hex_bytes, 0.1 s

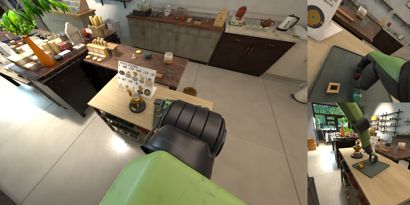R 114 843 554, 0 100 0, 43 0 90, 31, tips 15 24 124, 23 70 125, 7 70 125, -10 40 66. Base. Head -58 54. Camera 866, 0 81 59, 100 0 0

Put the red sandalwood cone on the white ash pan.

800800800800800800C42800800800800800800800800800800800800800800800800800
